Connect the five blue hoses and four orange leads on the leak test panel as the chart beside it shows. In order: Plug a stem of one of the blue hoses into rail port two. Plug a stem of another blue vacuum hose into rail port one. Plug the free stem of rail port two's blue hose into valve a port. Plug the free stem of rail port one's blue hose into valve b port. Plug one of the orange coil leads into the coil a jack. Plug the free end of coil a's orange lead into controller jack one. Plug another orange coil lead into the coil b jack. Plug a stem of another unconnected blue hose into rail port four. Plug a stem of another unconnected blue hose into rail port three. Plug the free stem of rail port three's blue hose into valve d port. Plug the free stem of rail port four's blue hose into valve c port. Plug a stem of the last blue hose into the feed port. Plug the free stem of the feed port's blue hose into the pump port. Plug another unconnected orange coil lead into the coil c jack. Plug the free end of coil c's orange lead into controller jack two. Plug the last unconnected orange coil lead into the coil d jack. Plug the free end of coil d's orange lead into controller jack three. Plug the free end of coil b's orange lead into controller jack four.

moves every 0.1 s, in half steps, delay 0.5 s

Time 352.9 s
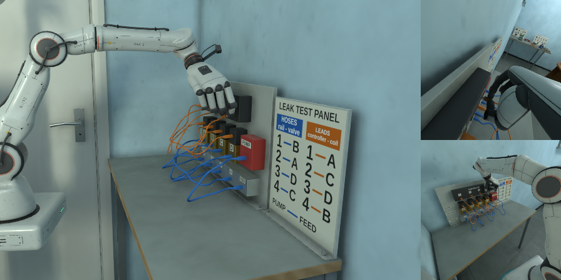C512 R513542539529595513540500408000t524553655i529576658m509564588r486562579l469560572e380492525

Rt507528483
Ri506475482
hold
hold
Rt507529483i506473481
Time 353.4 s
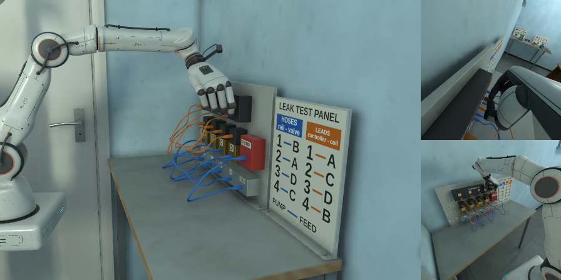C512 R514542540529595513540500408000t524553655i526576658m509564589r486562579l469560572e380493525

R500498500502502499500
R504496502501506497500
R509494504501508497500
R512494505
R514496504
R515496503
R513498502
Rt506528483i507473480
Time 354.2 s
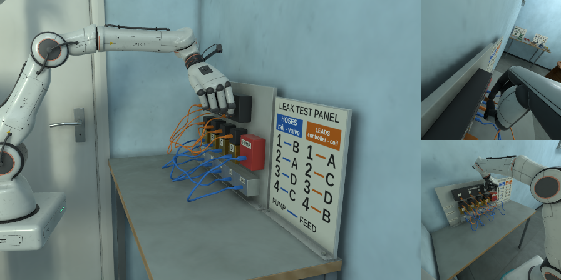C512 R514542540530594512537500407000t524554655i526576658m509564589r486562579l469560572e381493526

R510498501
hold
hold
R504498500
R498498497
